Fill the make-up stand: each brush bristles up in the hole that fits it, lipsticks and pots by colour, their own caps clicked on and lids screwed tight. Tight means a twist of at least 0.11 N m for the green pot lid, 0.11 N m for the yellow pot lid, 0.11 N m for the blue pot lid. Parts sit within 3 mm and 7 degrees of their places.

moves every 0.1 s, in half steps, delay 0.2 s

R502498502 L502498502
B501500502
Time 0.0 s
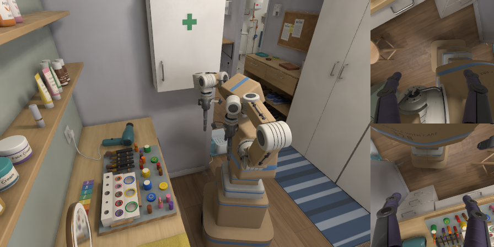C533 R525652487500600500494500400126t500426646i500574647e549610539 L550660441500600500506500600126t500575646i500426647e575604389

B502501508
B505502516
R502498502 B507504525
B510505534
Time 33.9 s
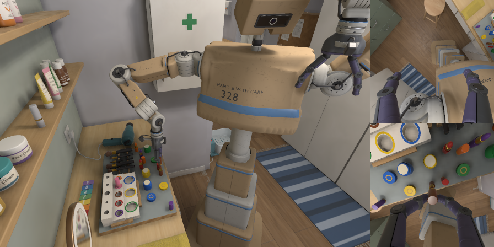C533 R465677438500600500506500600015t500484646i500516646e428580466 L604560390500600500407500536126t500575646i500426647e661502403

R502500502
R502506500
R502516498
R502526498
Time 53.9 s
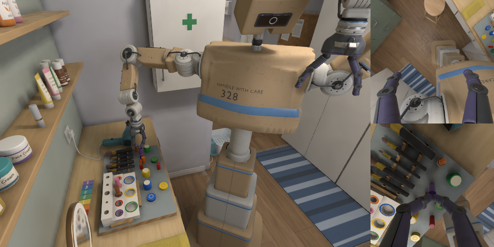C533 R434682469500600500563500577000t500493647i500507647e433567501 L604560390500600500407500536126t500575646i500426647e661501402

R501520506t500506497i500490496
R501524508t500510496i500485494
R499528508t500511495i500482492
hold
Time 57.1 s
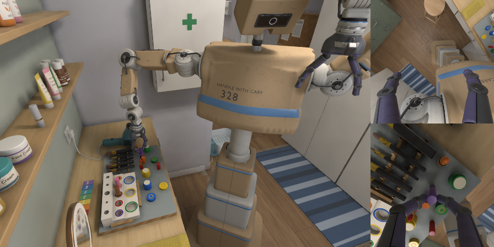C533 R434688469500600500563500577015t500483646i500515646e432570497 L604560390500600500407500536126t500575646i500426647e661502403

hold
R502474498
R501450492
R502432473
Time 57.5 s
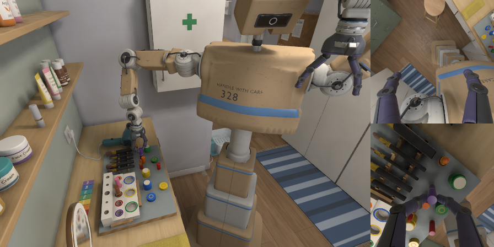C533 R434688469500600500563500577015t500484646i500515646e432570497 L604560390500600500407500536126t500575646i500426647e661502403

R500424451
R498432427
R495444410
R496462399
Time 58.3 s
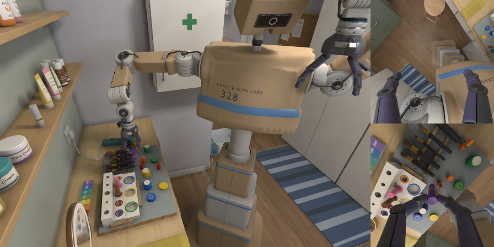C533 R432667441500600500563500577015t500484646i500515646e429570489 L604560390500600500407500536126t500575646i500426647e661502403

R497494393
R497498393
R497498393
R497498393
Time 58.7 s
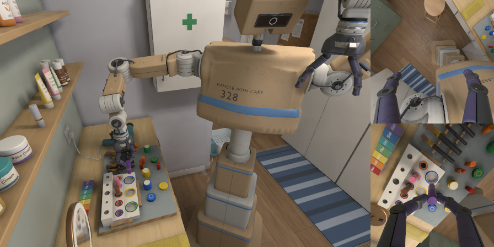C533 R431667421500600501563499577015t500484646i500515646e427573468 L604560390500600500407500536126t500575646i500426647e661502403

R497498395
R497506397
R498516399
R497532411
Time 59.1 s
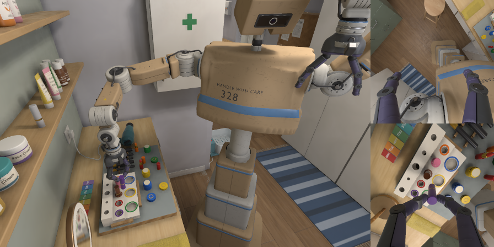C533 R429667396501600501563499578015t500484646i500515646e432575446 L604560390500600500407500536126t500575646i500426647e661502403

R498544429
R499548458
R499542480
R497524496
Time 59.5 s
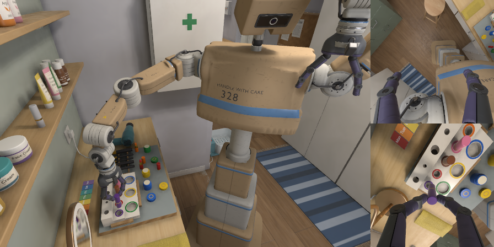C533 R429673380501600501563498577015t500484646i500515646e445580425 L604560390500600500407500536126t500575646i500426647e661502403

hold
hold
hold
R503498504
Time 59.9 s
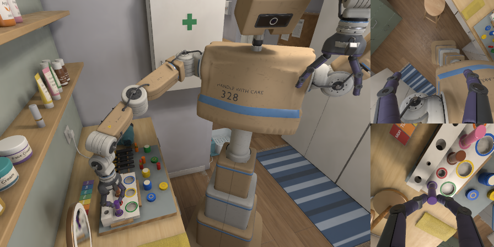C533 R429680376500600501563499577015t500484646i500515646e453585418 L604560390500600500407500536126t500575646i500426647e661502403

hold
R503498506498500500500
R501498506497500496500
R501500506495500495500
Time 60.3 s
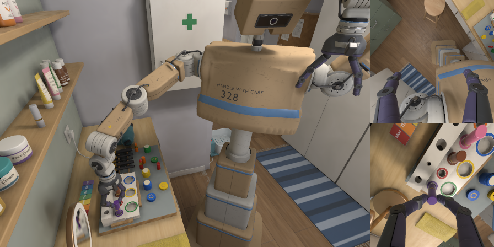C533 R428680376500600500563500578015t500484646i500515646e453585418 L604560390500600500407500536126t500575646i500426647e661502403

R501500504495500495500
R499504506497500494500
R501510506497500494500
R503518506497500496500
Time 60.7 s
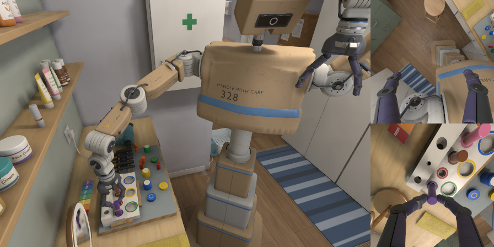C533 R428681377503600498563500577015t500484646i500515646e451586420 L604560390500600500407500536126t500575646i500426647e661502403

R503526506
R505522503
R504508501
hold
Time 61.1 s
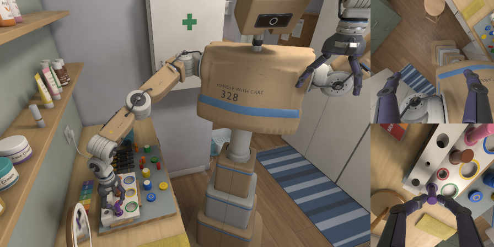C533 R428686377506600497563499578015t500484646i500515646e455590418 L604560390500600500407500536126t500575646i500426647e661502403

R503498504
hold
Rt500505498i500492497
Rt500499500i500499500
Rt500498500i500502500
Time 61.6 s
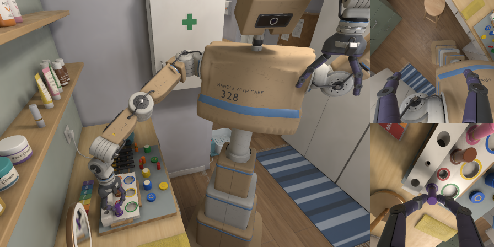C533 R428686377506600496563499577016t500483646i500516646e457591417 L604560390500600500407500536126t500575646i500426647e661502403

Rt500496500i500504500
Rt500494500i500507500
Rt500494500i500507500
Rt500497500i500504500
hold
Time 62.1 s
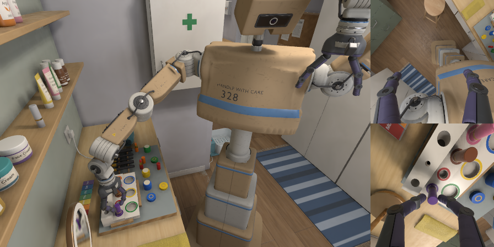C533 R428687377506600496563499578024t500479646i500519646e457592417 L604560390500600500407500536126t500575646i500426647e661502403

hold
R503494504
R506486509500502500500e478486512
R509466515e445466533
R515454528500502500500e417458564
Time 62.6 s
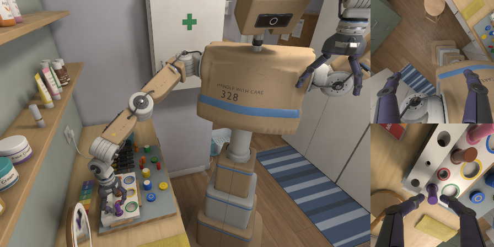C533 R428686377506600496563499577031t500476646i500523647e457591417 L604560390500600500407500536126t500575646i500426647e661502403

R522454549500506500500e413466587
R531464566500508500500e428478591
R542476584502512500500
R551488597502516502500
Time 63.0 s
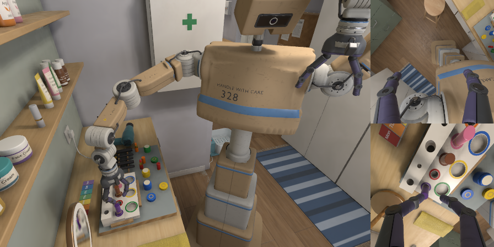C533 R431679384505600496566500575031t500476646i500523647e442584430 L604560390500600500407500536126t500575646i500426647e661502403

R556494604502518502500
R556496604502518500500
R554498605502516500500
R554500605504516499500
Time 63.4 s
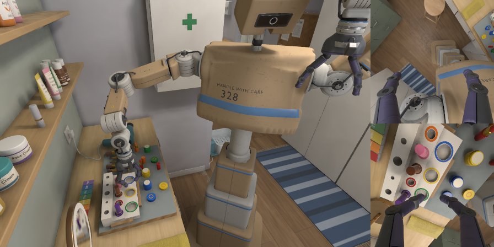C533 R438676400502600496573501568031t500476646i500523647e432583450 L604560390500600500407500536126t500575646i500426647e661502403

R554500605504518499500
R554502605504518499500
R551506603504518499500
R550516603504518501500
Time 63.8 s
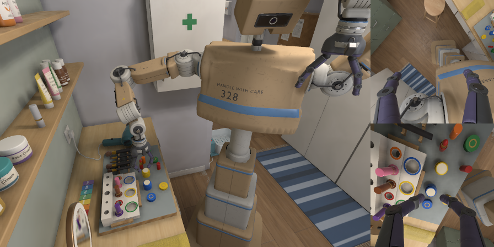C533 R449677422501600497581501558031t500476646i500523647e429582466 L604560390500600500407500536126t500575646i500426647e661502403

R543532590502514502500
R536546573502510500500
R524550547502506500500
R512544524500504500500
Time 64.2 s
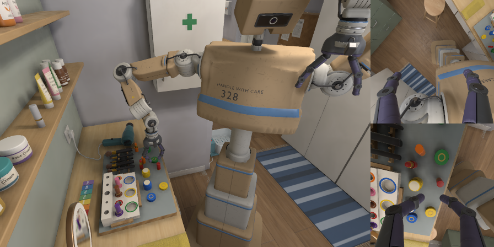C533 R459682444499600499588501547031t500476646i500523647e429582477 L604560390500600500407500536126t500575646i500426647e661501403

R506526509
hold
hold
hold
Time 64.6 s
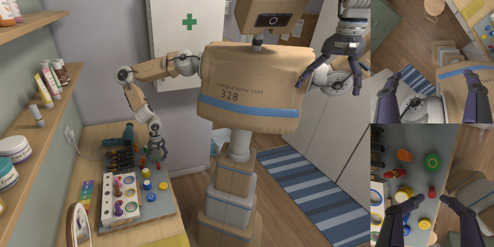C533 R461690449500600500589500545031t500476646i500523647e430585479 L604560390500600500407500536126t500575646i500426647e661501402

R502510500
R502524500
R502530500
R502526500
R502514502
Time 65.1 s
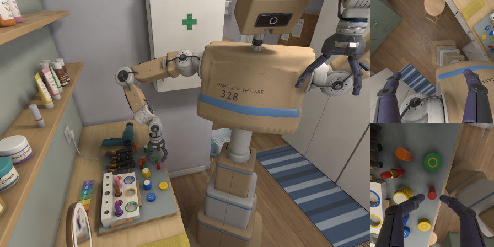C533 R461692448500600500589500545031t500476646i500523647e430587478 L604560390500600500407500536126t500575646i500426647e661501403

hold
hold
Rt500505500i500495500
Rt500510500
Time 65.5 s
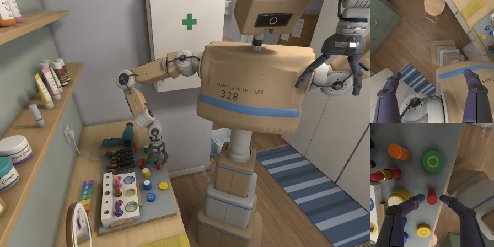C533 R461696448500600500589500545031t500476646i500523647e431589478 L604560390500600500407500536126t500575646i500426647e661501403

Rt500504500i500495500
Rt500504500i500495500
Rt500503500i500495500
Rt500501499i500498499
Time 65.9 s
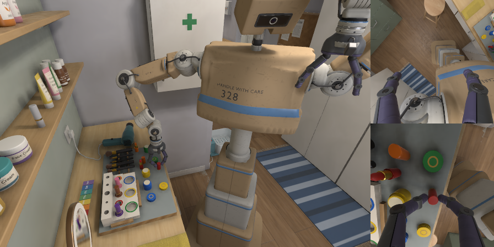C533 R461696448500600500589500545020t500483646i500519647e431589478 L604560390500600500407500536126t500575646i500426647e661501403

Rt500505498i500492497
Rt500509496i500486494
Rt500510496i500485494
Rt500511496i500485494
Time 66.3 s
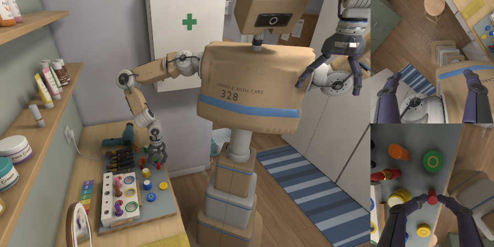C533 R461696448500600500589500545017t500483646i500517646e431589478 L604560390500600500407500536126t500575646i500426647e661501403

hold
hold
R500474500
R498450500
R484426501
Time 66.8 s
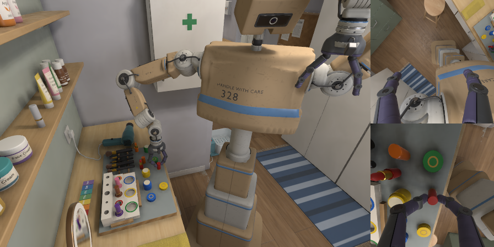C533 R461696448500600500589500545015t500485645i500516646e431589478 L604560390500600500407500536126t500575646i500426647e661501403

R468414503
R444422505
R424438505
R417464504
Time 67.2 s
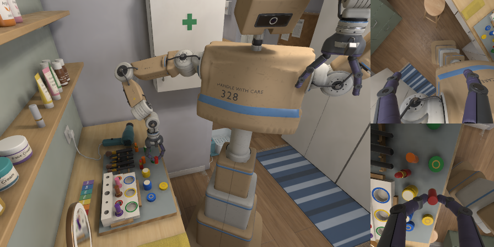C533 R458683448500600499589501545015t500485645i500516646e429580482 L604560390500600500407500536126t500575646i500426647e661501403

R422484505
R444504503
R468514501
R490512502
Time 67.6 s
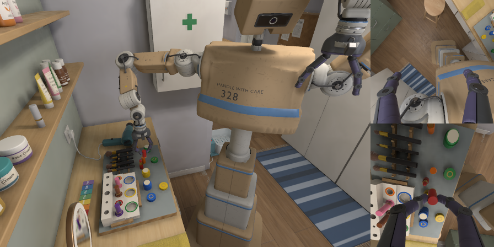C533 R444675449500600500589500545015t500485645i500516646e430571490 L604560390500600500407500536126t500575646i500426647e661501402

hold
hold
R502498502
R502500502500500500500
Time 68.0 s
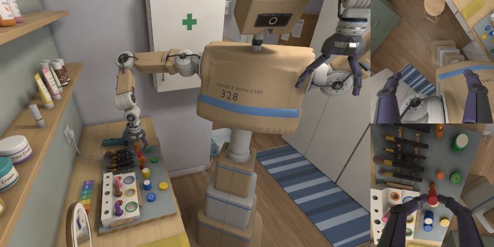C533 R437677449500600500589500545015t500485645i500516646e430572490 L604560390500600500407500536126t500575646i500426647e661502402

R502510500502500498500
R502522498503500495500
R502530498
R502534500t500507497i500489496
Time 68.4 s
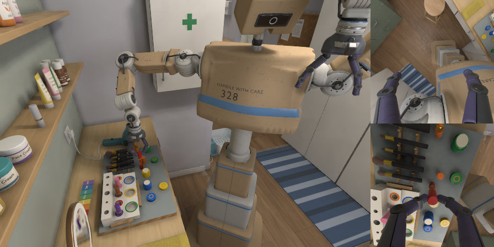C533 R437678449500600500589499545015t500485645i500516646e429573489 L604560390500600500407500536126t500575646i500426647e661501402

R503532504t500503499i500496499
R502528502t500499500i500501500
R502516502t500497500i500503500
R502504500500500500500t500496500i500504500
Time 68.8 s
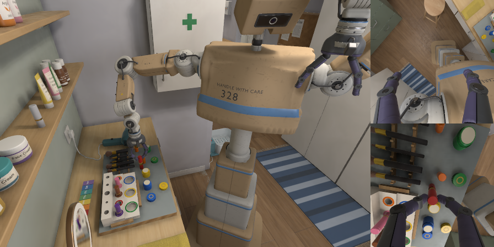C533 R437686449502600502589497545016t500484645i500517646e429577486 L604560390500600500407500536126t500575646i500426647e661502403

R502496502
R502492500t500497500i500502500
R504484501498500502500
R504476501497500505500t500504500i500496500
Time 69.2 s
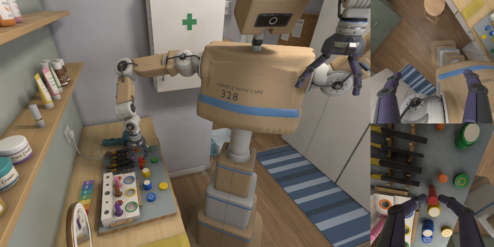C533 R437688449502600502589497545024t500480646i500520646e429578485 L604560390500600500407500536126t500575646i500426647e661502403

R502470502497500505500t500504500
R502470502
R502480502t500504500i500496500
Ri500496500
